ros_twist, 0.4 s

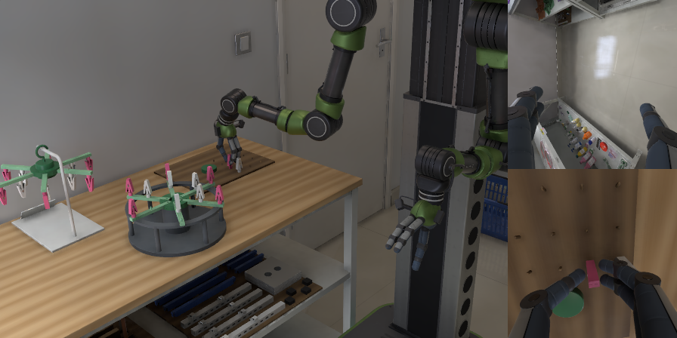R 184 -691 47, 0 11 -99, 0 99 11, 18, tips 0 -18 145, 12 17 147, -12 17 147. L 431 220 124, 71 1 -71, -71 0 -71, 126, tips 0 75 145, 12 -74 147, -12 -74 147. Base. Camera 1574 922 955, -62 -67 -41, -71 70 -5

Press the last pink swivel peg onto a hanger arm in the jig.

right_twist: {linear: {x: -0.001, y: 0.000, z: -0.013}, angular: {x: 0.00, y: 0.00, z: 0.00}}
right_gripper: {position: 0.018}
right_thumb: {thumb_x: 0.000, thumb_y: 0.000, thumb_z: 0.000}
right_index: {index_x: 0.000, index_y: 0.000, index_z: 0.000}
right_middle: {middle_x: 0.000, middle_y: 0.000, middle_z: 0.000}
left_twist: {linear: {x: 0.000, y: 0.000, z: 0.000}, angular: {x: 0.00, y: 0.00, z: 0.00}}
left_gripper: {position: 0.126}
left_thumb: {thumb_x: 0.000, thumb_y: 0.000, thumb_z: 0.000}
left_index: {index_x: 0.000, index_y: 0.000, index_z: 0.000}
left_middle: {middle_x: 0.000, middle_y: 0.000, middle_z: 0.000}
cmd_vel: {linear: {x: 0.000, y: 0.000}, angular: {z: 0.000}}
